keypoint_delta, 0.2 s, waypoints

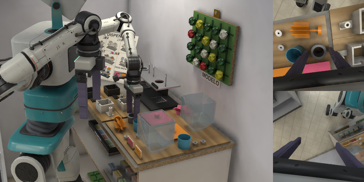R -133 528 1086, 0 100 0, 18 0 98, 128. L -1 857 1666, 0 100 -1, -39 1 92, 78. Base. Camera 908, 1 40 92, 100 -2 0

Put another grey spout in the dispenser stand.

R500500500 L500500500516500463484500537 B500500500
